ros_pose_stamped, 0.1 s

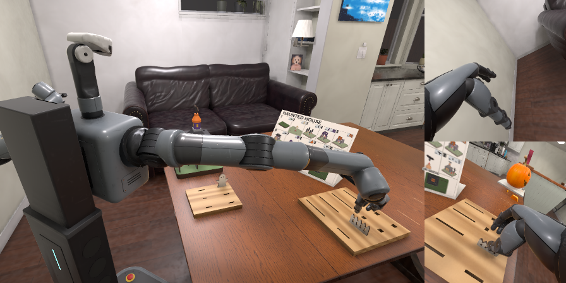R 438 -825 115, 22 13 -97, 79 -61 10, 27, tips 16 25 123, 25 68 125, 6 68 124, -13 40 67. L 297 740 273, 11 32 -94, -31 -89 -34, 96, tips 17 13 122, 29 -106 123, 6 -107 125, -18 -107 121. Base. Camera -397 -650 673, 81 42 -42, 46 -89 1
right_pose: {position: {x: 0.4375, y: -0.8247, z: 0.1147}, orientation: {x: -0.888, y: -0.441, z: -0.128, w: 0.008}}
right_gripper: {position: 0.0266}
right_thumb: {thumb_x: 0.0162, thumb_y: 0.0251, thumb_z: 0.1231}
right_index: {index_x: 0.0254, index_y: 0.0681, index_z: 0.1247}
right_middle: {middle_x: 0.0056, middle_y: 0.0683, middle_z: 0.1243}
right_ring: {ring_x: -0.0131, ring_y: 0.0401, ring_z: 0.0667}
left_pose: {position: {x: 0.2965, y: 0.7401, z: 0.2729}, orientation: {x: -0.971, y: 0.166, z: -0.029, w: 0.172}}
left_gripper: {position: 0.0960}
left_thumb: {thumb_x: 0.0169, thumb_y: 0.0127, thumb_z: 0.1220}
left_index: {index_x: 0.0291, index_y: -0.1060, index_z: 0.1235}
left_middle: {middle_x: 0.0056, middle_y: -0.1069, middle_z: 0.1246}
left_ring: {ring_x: -0.0180, ring_y: -0.1070, ring_z: 0.1210}
base: {forward: 0.0000, left: 0.0000, turn_left: 0.000}

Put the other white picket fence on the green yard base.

right_pose: {position: {x: 0.4380, y: -0.8295, z: 0.0986}, orientation: {x: -0.903, y: -0.409, z: -0.128, w: 0.004}}
right_gripper: {position: 0.0265}
right_thumb: {thumb_x: 0.0163, thumb_y: 0.0253, thumb_z: 0.1229}
right_index: {index_x: 0.0255, index_y: 0.0681, index_z: 0.1247}
right_ring: {ring_x: -0.0132, ring_y: 0.0401, ring_z: 0.0668}
left_pose: {position: {x: 0.2963, y: 0.7403, z: 0.2729}, orientation: {x: -0.971, y: 0.166, z: -0.029, w: 0.172}}
